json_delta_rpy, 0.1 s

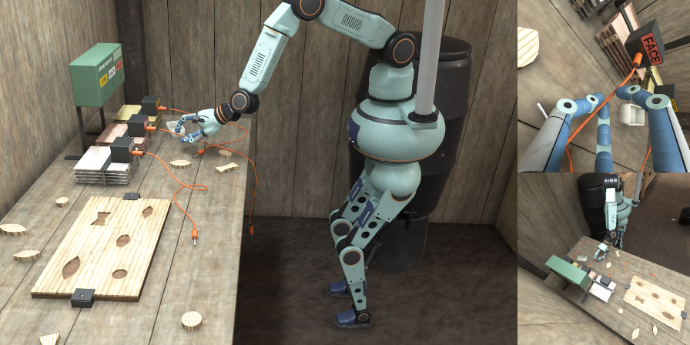R 680 135 871, 79 -19 -58, 9 -91 41, 15, tips 0 -8 147, 25 14 147, -8 5 147. Base. Camera 480 1618 1529, -3 -88 -47, -100 2 3

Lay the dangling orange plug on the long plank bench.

{"arm": {"position": {"x": -6.5, "y": 2.2, "z": 4.6}, "rotation": {"roll": -0.2, "pitch": 0.1, "yaw": 1.5}}}
